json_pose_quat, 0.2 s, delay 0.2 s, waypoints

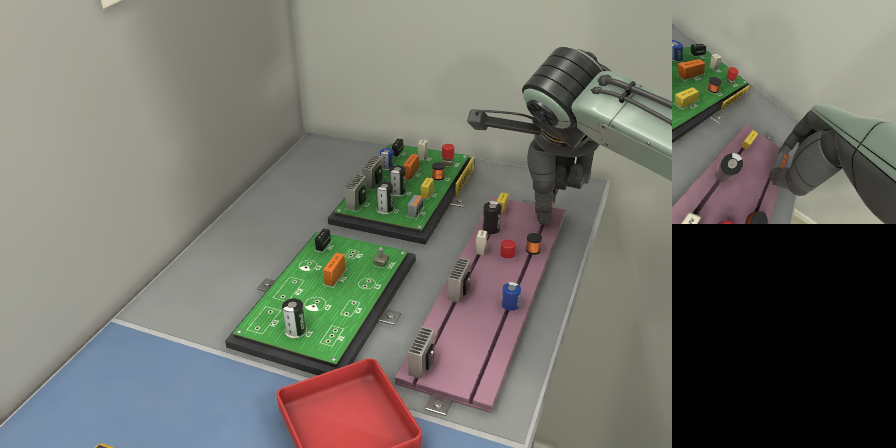R 402 -236 38, 0 0 -100, 7 -100 0, 12, tips 19 34 148, 21 78 150, 8 53 86, -14 48 76. Base. Camera 217 639 603, 43 -71 -56, -87 -48 -7
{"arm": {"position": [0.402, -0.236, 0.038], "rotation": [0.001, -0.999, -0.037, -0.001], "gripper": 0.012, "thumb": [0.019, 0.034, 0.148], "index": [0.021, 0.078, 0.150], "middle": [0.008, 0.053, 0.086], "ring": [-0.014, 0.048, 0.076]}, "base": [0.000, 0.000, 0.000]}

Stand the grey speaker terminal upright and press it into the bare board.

{"arm": {"position": [0.418, -0.203, 0.075], "gripper": 0.000, "thumb": [0.020, 0.046, 0.145], "index": [0.022, 0.066, 0.147], "middle": [0.008, 0.053, 0.079], "ring": [-0.014, 0.049, 0.071]}}
